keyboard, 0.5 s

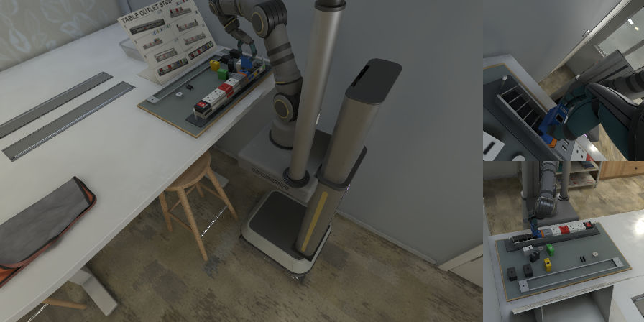R -8 491 984, 0 100 1, 83 0 -55, 40, tips 13 13 104, 18 65 105, 3 66 105. Base. Camera 1607, -5 77 64, 100 6 0

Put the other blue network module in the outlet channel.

> d1 f3 e1 x15
